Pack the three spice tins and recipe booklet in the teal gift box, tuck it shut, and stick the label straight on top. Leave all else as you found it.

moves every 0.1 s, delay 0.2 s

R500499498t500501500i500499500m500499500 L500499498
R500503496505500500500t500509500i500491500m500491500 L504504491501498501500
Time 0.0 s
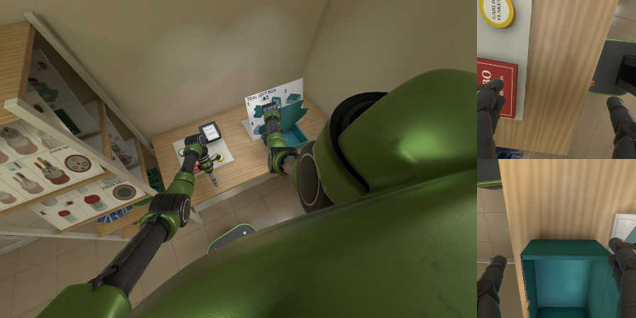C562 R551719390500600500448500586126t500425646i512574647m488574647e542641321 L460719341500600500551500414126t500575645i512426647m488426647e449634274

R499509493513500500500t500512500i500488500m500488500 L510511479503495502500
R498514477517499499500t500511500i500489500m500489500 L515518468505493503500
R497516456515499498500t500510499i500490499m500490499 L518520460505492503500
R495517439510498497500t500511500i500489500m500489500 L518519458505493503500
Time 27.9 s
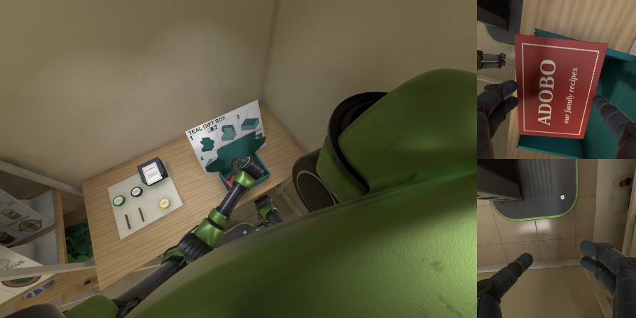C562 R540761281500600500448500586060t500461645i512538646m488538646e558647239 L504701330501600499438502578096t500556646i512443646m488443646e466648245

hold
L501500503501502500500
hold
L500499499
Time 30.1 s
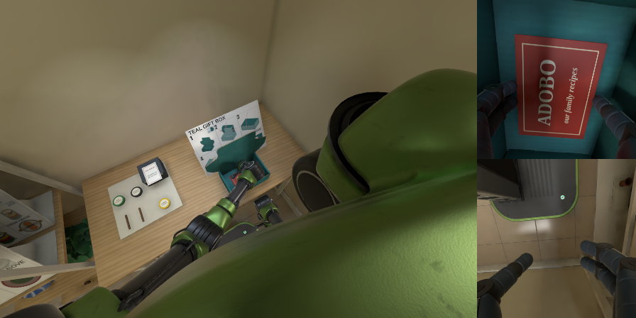C562 R540761280500600500448500586060t500461645i512538646m488538646e558647238 L508728339500600500448500585096t500556646i512443646m488443647e473641256

L499497499t500502500i500497500m500497500
L499494499t500503500i500496500m500496500
L500484499t500504500i500496500m500496500
L500475499t500504500i500498500m500498500
L500465499t500503500
L500460499i500499500
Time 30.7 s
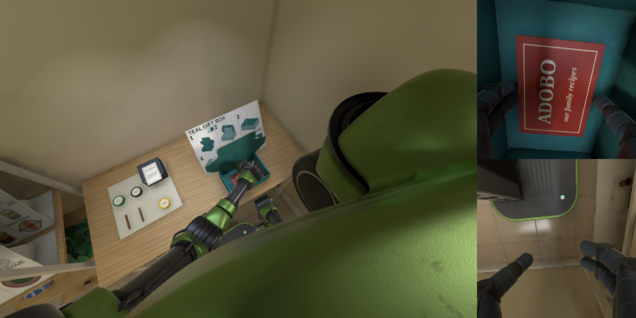C562 R540761280500600500448500586060t500461645i512538646m488538646e558647238 L508726339500600500448500585103t500559646i512440647m488439647e473642255

L500455498
L500453499
L500465498
hold
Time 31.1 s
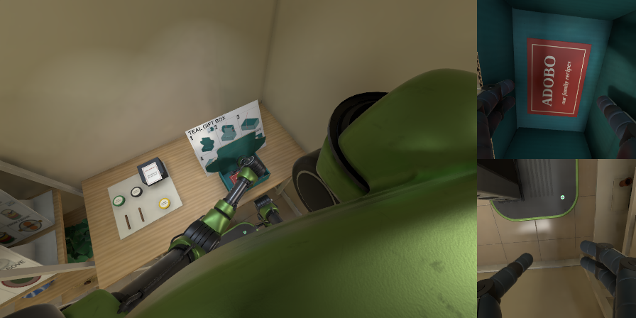C562 R540761280500600500448500586060t500461645i512538646m488538646e558647238 L508714339500600501448499585106t500562646i512438647m488438647e471644252

L499493499
hold
hold
hold
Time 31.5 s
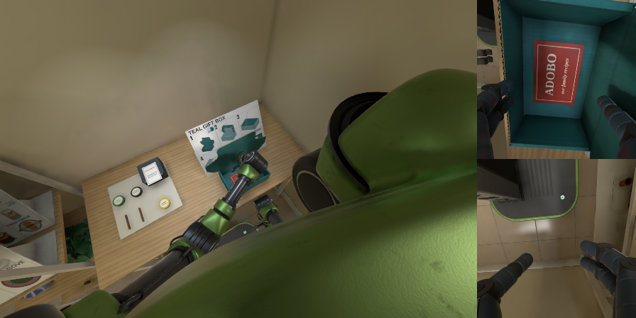C562 R540761280500600500448500586060t500461645i512538646m488538646e558647238 L508705339500600500448499586106t500562646i512438647m488438647e470645252

hold
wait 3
L484496484500498500500t500495500i500505500m500505500
L469493469500496500500
L459489453500495501500t500495500i500505500m500505500
